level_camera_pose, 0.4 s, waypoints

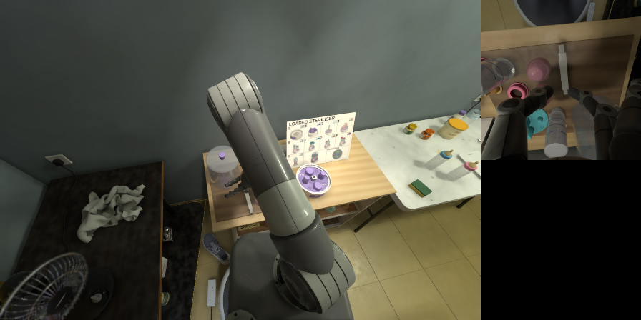R 54 917 450, -3 100 -1, -100 -3 -7, 27, tips 0 -26 176, 30 123 158, 0 24 178, -30 123 159. Camera 1034, 0 82 57, 100 0 0
R514729362497600499400497493027t500500500i500500500m500500500r500500500

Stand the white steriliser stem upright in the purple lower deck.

R510739365501600500402501478027i500502499r500502498
